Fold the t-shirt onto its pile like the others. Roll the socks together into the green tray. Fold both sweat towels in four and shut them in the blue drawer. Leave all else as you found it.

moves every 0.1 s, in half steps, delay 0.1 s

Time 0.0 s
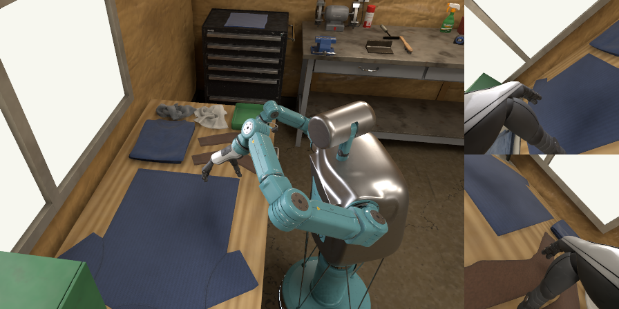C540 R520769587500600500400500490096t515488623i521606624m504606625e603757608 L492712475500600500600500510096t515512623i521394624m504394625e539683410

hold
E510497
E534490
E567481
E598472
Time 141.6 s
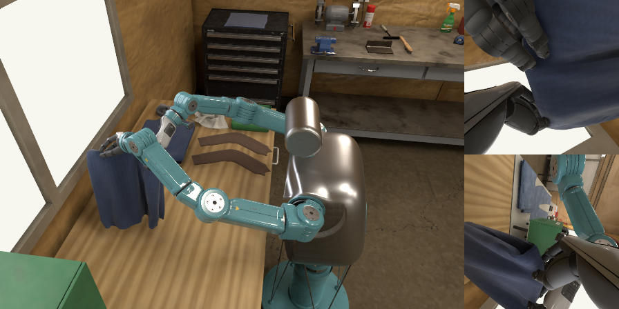C540 R424693488417555493509500400002t517540623i521559626m502556625e512694554 L391692485416554492509500400001t513460624i521443625m504445625e484697430

B521434483
B521432482
B522431481
B522430481
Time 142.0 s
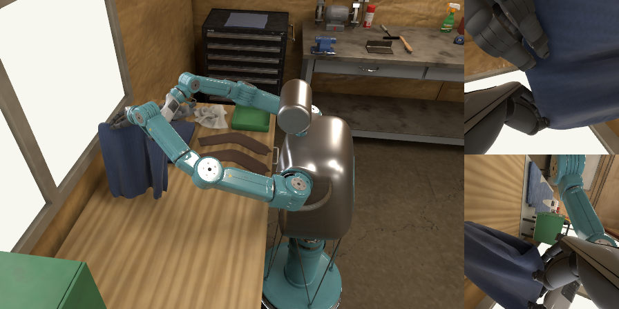C540 R423693527417555497503500400002t517540623i521558625m502556625e514694588 L390692526416554497504500400001t513460624i521443625m504445625e479697466

B522430482
B521431482
B521432482
B521434482
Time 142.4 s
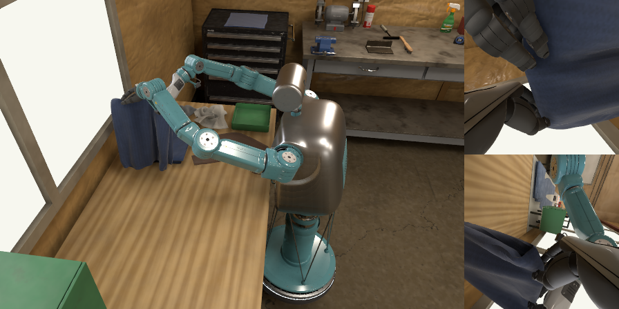C540 R423693569417555502498500400002t517540623i521558625m502556625e517694624 L390692570416554501498500400001t513460624i521443625m504445625e476697505

Rm502487493 B520436483
B519439484
B518442485
Rt504535480 B517446485
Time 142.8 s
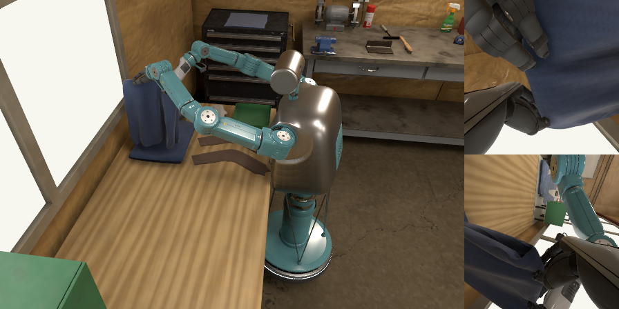C540 R426693607417555506492500400002t517540623i521558625m502556625e523694658 L393692610416554506493500400001t513460624i521443625m504445624e475697540

B516450486
B515454488
B514459489
B512464490
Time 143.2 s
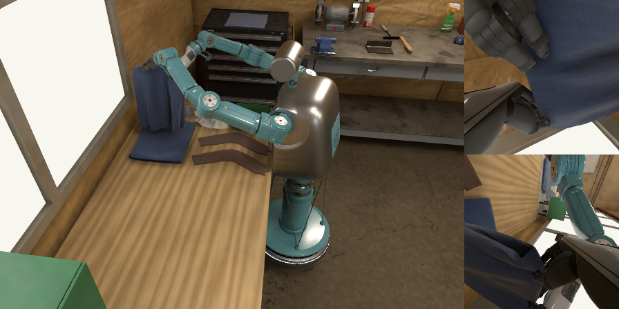C540 R429693638417555510488500401002t517540623i521558625m502556625e528694684 L396692641417554509489500401001t513460624i521443625m504445624e476697569

B510470492
B508476494
B506481495
B504487497
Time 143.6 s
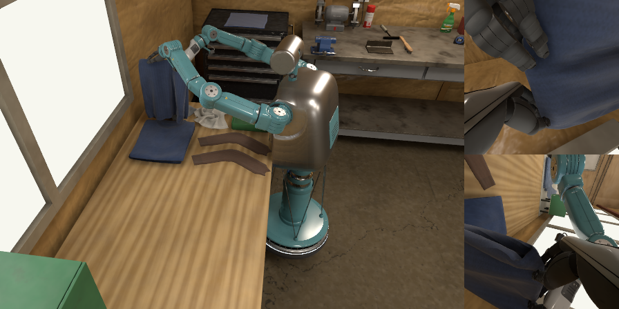C540 R432693656417555512486500401002t517540623i521558625m502556625e532694700 L399692661417554511486500401001t513460624i521443625m504445624e477697586

B502493498
hold
hold
hold
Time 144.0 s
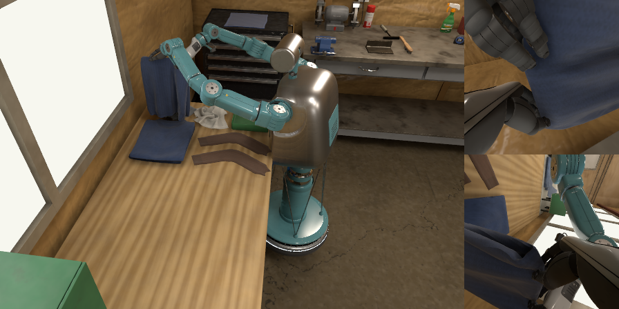C540 R433693661417555512485500401002t517540623i521558625m502556625e533694704 L400692666417554512485500401001t513460624i521443625m504445624e477697591

hold
hold
hold
E504491
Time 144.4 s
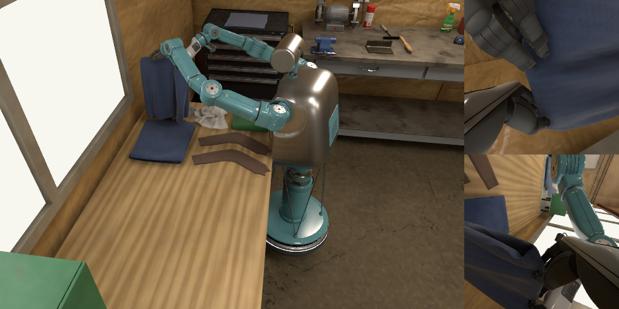C540 R433693661417555512485500401002t517540623i521558625m502556625e533694704 L400692666417554512485500401001t513460624i521443625m504445624e477697591

E514468
E526441
E534425
E531431
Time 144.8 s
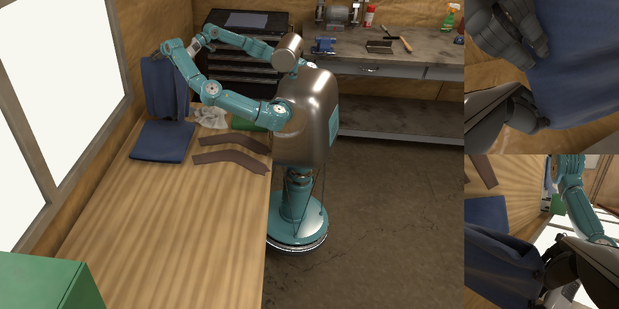C540 R433693661417555512485500401002t517540623i521558625m502556625e533694704 L400692666417554512485500401001t513460624i521443625m504445624e477697591

hold
hold
hold
hold
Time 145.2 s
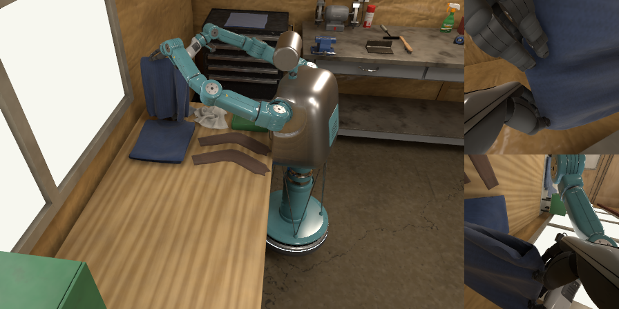C540 R433693661417555512485500401002t517540623i521558625m502556625e533694704 L400692666417554512485500401001t513460624i521443625m504445624e477697591

hold
hold
hold
hold
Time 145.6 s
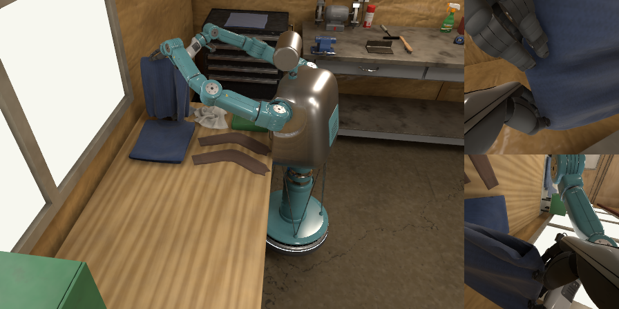C540 R433693661417555512485500401002t517540623i521558625m502556625e533694704 L400692666417554512485500401001t513460624i521443625m504445624e477697591

hold
hold
hold
hold
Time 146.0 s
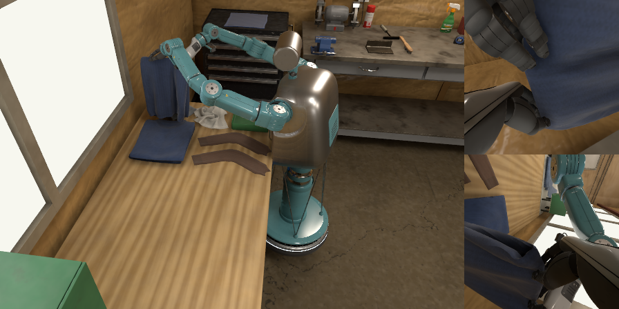C540 R433693661417555512485500401002t517540623i521558625m502556625e533694704 L400692666417554512485500401001t513460624i521443625m504445624e477697591

hold
hold
hold
R500502502 L500502502
R503506503 L501506506
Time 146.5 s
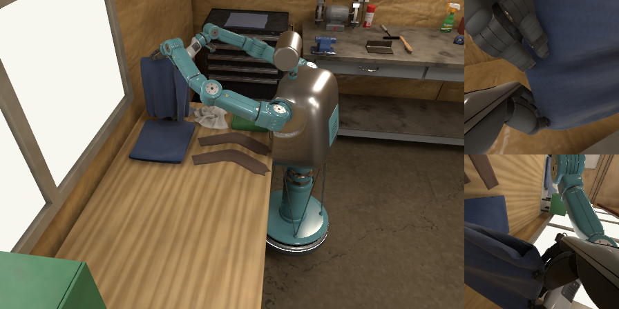C540 R433693661417555512485500401002t517540623i521558625m502556625e533694704 L400692666417554512485500401001t513460624i521443625m504445624e477697591

R503510505e506496517 L502510508500502500500
R503514505500502502500 L504514507
R502516502 L502518502
R503518493 L501518494
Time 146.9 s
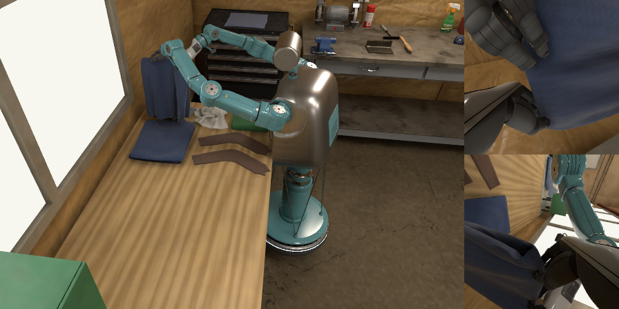C540 R433694662417554513484500401002t517540623i521558625m502556625e534694707 L400694667417554513485500401001t513460624i521443625m504445624e477699591

R498516482 L498518480
R497516466e497496486 L495518466
R495516458e498486480 L492516457
R494516454e496486474 L494516456
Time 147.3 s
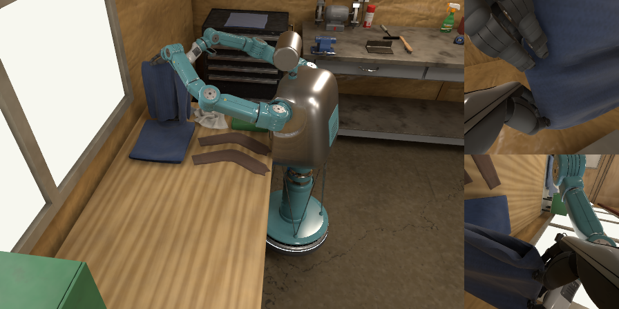C540 R433698658417554513484500401002t517540623i521558625m502556625e534695707 L400698663417554513485500401001t513460624i521443625m504445624e475702585

R495518458 L495518458502500500500
R495518458502500500500 L495520458
R495520458504500499500 L492522457504500499500
R494520456506500499500 L492520457506500499500
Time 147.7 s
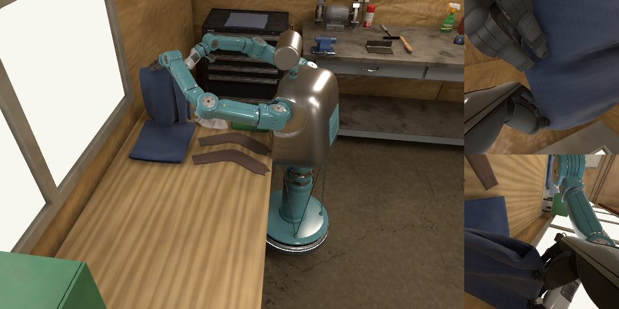C540 R432702649417554514484501401002t517540623i521558625m502556625e532693701 L399702654417554513485501401001t513460624i521443625m504445624e473706576

R494518456506500499500 L494518456506500499500
R496520454508500498500 L494520456508500498500
R496522454510500500500 L494520454510500498500
R494522454510500500500 L493524452510500498500
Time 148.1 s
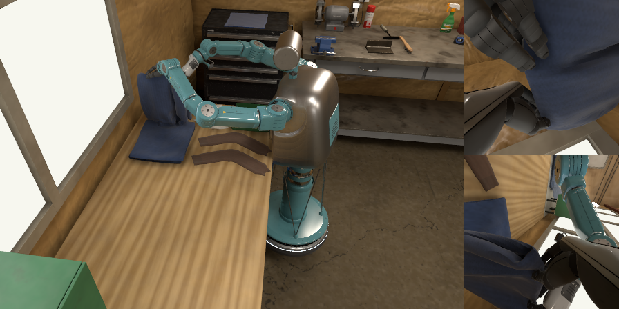C540 R430706640418555516484505401002t517540623i521558625m502556625e531694692 L398706645417554516485506401001t513460624i521443625m504445624e473711566

R494518456510500498500 L494520454508500498500
R495516460508500498500 L493518461508500498500
R498512472506500501500 L496512472
R498508484e505490476 L497508484504500499500e501506487
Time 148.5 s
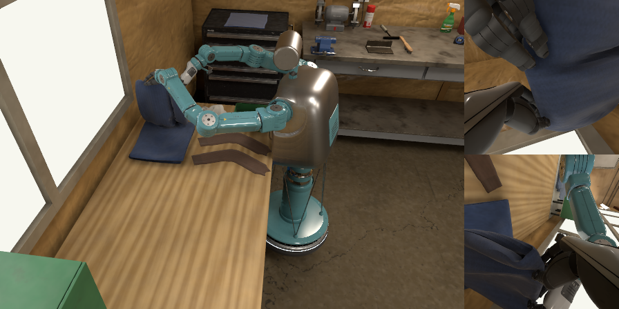C540 R429710631418554520485512402002t517540623i521558625m502556625e529695681 L396710636418554519485512402001t513460624i521443625m504445624e475716558

R499502494502500500500 L499504494e502498489
R500498498 Le501500496
hold
hold
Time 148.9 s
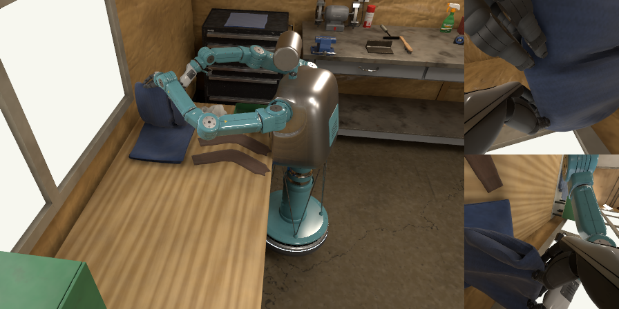C540 R429712629418554521485514402002t517540623i521558625m502556625e530694677 L396712634418554520485514402001t513460624i521443625m504445624e475717555

hold
hold
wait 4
R500500502
L501498504 B500501500
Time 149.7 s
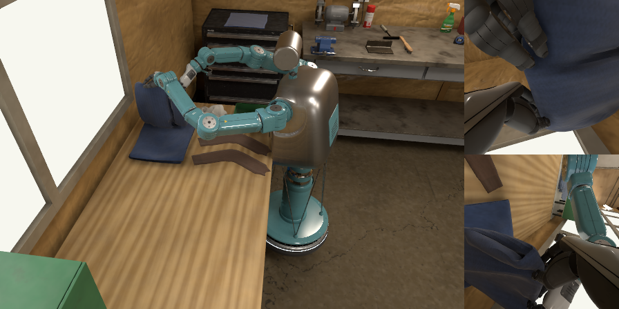C540 R429712629418554521485514402002t517540623i521558625m502556625e530694677 L396712634418554520485514402001t513460624i521443625m504445624e475717555

R501500506 L501500506 B499503500
R502500508 L500500508 B499504501
R502500510 L500500510 B498505501
R501500514 L501498514500502500500 B498505501
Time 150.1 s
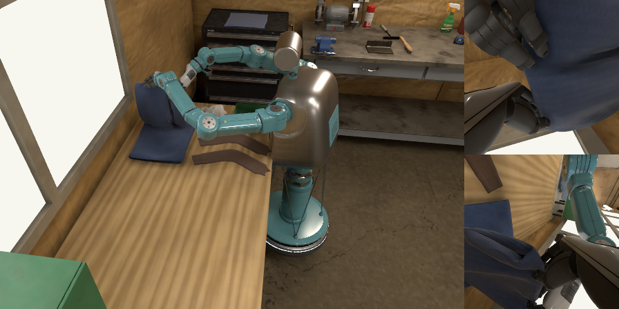C540 R429712628418554520485514402002t517540623i521558625m502556625e530694678 L396712634418554520485514402001t513460624i521443625m504445624e475717555

R503498516 L504500518 B498507500
R504498518 L504500520 B498508501
R503500522 L503500522 B497509501
R505500523500502500500 L503498524 B497510501
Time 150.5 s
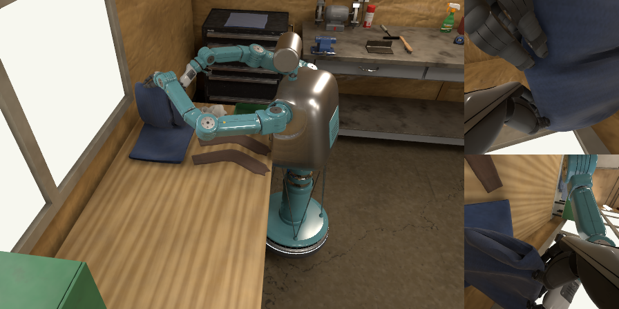C540 R429712629418554520485514402002t517540623i521558625m502556625e529693679 L396712634418554520485514402001t513460624i521443625m504445624e474717554

R506498527 L506498527 B497511501
R504498528 L504502530 B497512502
R504500530 L504502530 B496512502
R507500531 L505500534 B496513502
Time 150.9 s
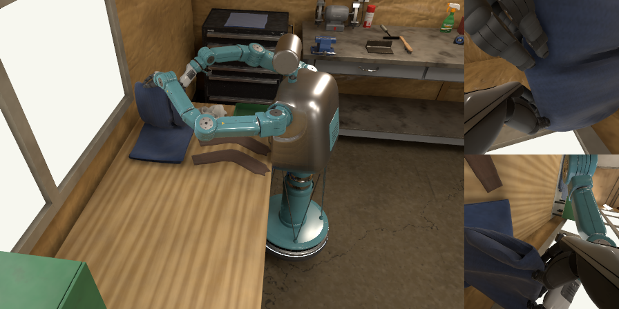C540 R429712629418554521485514402002t517540623i521558625m502556625e529693680 L396712634418554520485514402001t513460624i521443625m504445624e472717552

R507500535 L507500535500502500500 B496514501
R505500536 L505500536 B496515501
R505500536500502500500e511492534 L505500536 B495515502
R507498535e510488530 L506498538 B495515502
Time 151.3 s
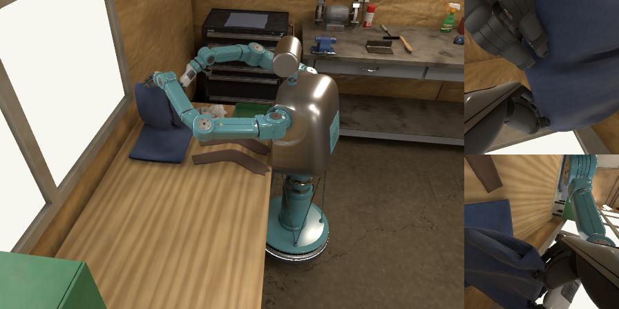C540 R429712629418554520485514402002t517540623i521558625m502556625e528692681 L396712634419554520484514402001t513460624i521443625m504445624e471716551

R508498537 L508498539 B495516502
R506500540 L506500540500502502500 B495516502
R506502538 L506502540 B495516502
R508500539 L506500540e500492529 B495516502
